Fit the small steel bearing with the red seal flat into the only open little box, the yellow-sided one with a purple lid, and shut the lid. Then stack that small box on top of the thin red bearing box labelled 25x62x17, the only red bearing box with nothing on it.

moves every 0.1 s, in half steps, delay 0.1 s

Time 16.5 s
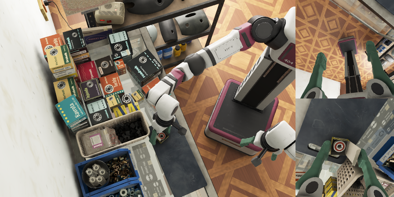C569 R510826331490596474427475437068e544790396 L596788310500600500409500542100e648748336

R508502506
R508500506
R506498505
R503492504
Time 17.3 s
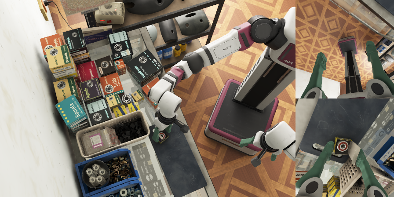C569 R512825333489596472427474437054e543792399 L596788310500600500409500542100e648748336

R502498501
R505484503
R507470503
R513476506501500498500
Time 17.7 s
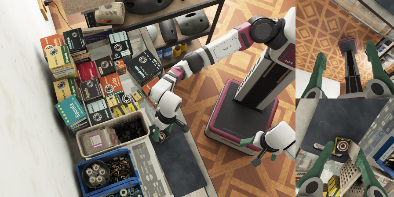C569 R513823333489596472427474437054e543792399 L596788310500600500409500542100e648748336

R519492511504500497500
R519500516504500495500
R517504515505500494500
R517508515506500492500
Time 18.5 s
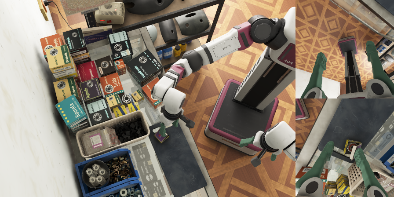C569 R520822339497598479425483436054e543793401 L596788310500600500409500542100e648748336

R510520507505498494500
R506518505
R503516504501500498500
hold
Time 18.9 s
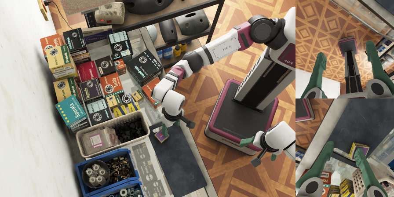C569 R522827340501598482425489434054e543795401 L596788310500600500409500542100e648748336

R500502500
R498490499
R497480496498504499500
R494480493487520498500
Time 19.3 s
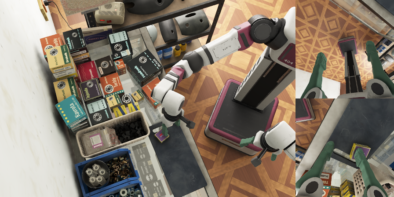C569 R522828341501598483425489434054e543795401 L596788310500600500409500542100e648748336

R492486489472538498504
R490492489464548496500
R485494489460554496505
R484494488460556496500
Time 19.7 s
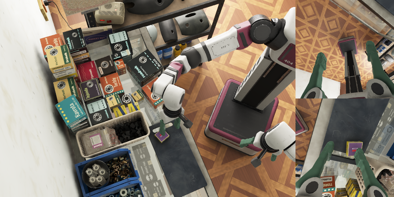C569 R521824338497595469414482453054e542796408 L596788310500600500409500542100e648748336

R485494484458556496507
R485494484458556496500
R485494486460556496500
R484494488460556496500
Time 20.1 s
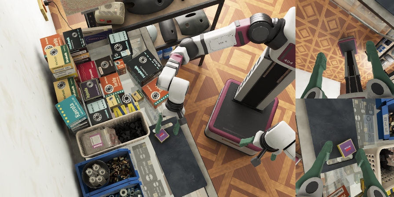C569 R517823335479580443403478506061e541800421 L596788310500600500409500542100e648748336

R483494490458554496504
R483494490461552495500
R485496490464550496500
R488496492472538498500
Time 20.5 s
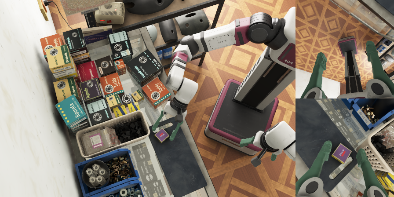C569 R513821333455562435414490550065e543805425 L596788310500600500409500542100e648748336

R493498497483524499500
R498498499492512498500
hold
hold
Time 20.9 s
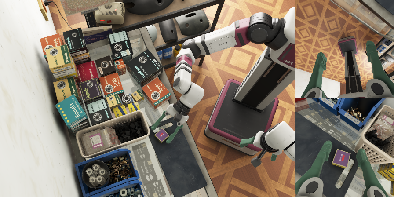C569 R511821331443553437426500567065e545809424 L596788310500600500409500542100e648748336

R500500500
R500502500
R502508501500502500500
R505516504500504500496
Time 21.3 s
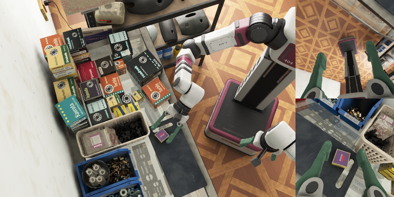C569 R511821332443553437426500568065e545809424 L596788310500600500409500542100e648748336

R505524504500504500500
R503528504500502500493
R500526500
R500520500
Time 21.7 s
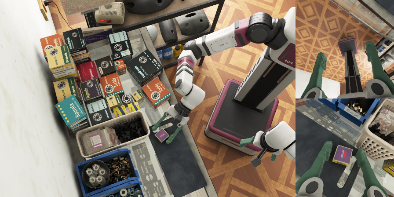C569 R512826332441553439428500569059e547812424 L596788310500600500409500542100e648748336

R502510501
hold
R500500500
R500500500500500500483
hold
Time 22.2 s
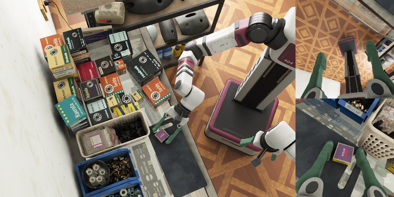C569 R512829332441553439428500569058e548814425 L596788310500600500409500542100e648748336

hold
hold
hold
hold
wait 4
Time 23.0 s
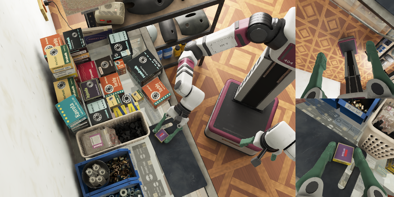C569 R512829332441553439428500569043e548814425 L596788310500600500409500542100e648748336

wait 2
R500496500
R500486500
R500470500
R499446502
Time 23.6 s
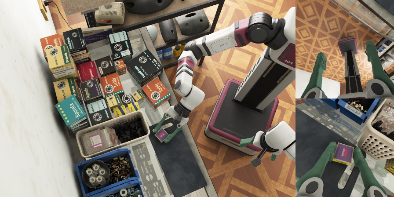C569 R512828332441553439428500569043e548813424 L596788310500600500409500542100e648748336

R500424504500502500500
R497410505
R490402511500502500500
R474414532500506500500
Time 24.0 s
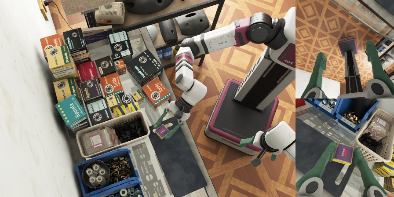C569 R511812333441553439428500570043e542804423 L596788310500600500409500542100e648748336

R456434555500512500500
R442462570500516500500
R434486579500518500500
R430498582500518500500
